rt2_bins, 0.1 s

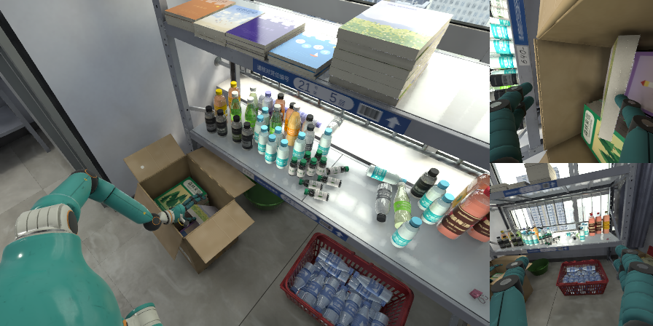R 331 -387 768, 91 41 -7, 40 -91 -8, 126, tips 0 -75 146, 12 74 147, -12 74 147. L 489 447 413, 86 18 -48, -47 -9 -88, 124, tips 0 75 143, 12 -66 147, -12 -66 147. Base. Camera 352 -263 1477, 33 58 -74, 86 -51 -2

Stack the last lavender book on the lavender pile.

0 128 128 128 128 128 128 0 128 128 128 128 128 128 128 128 128 128 128 125 127 131 128 16 128 128 128 128 128 128 128 128 128 128 128 128
